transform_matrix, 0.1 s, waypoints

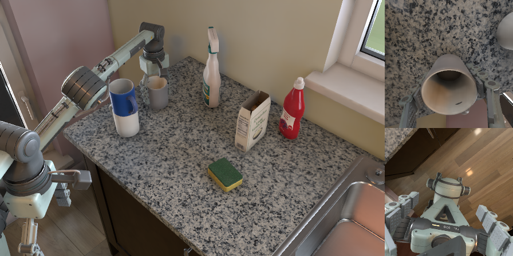R 332 28 1142, 0 0 -100, 0 -100 0, 116. L 414 706 924, 0 0 -100, -75 -66 0, 74. Camera 615 -332 1781, -5 72 -70, 100 7 0
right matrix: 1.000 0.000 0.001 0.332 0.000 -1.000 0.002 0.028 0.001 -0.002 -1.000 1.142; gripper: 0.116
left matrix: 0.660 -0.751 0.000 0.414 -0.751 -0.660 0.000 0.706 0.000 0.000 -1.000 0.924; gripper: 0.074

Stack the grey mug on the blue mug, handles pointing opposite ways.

left matrix: 0.656 -0.755 0.000 0.414 -0.755 -0.656 0.000 0.705 0.000 0.000 -1.000 0.925; gripper: 0.065
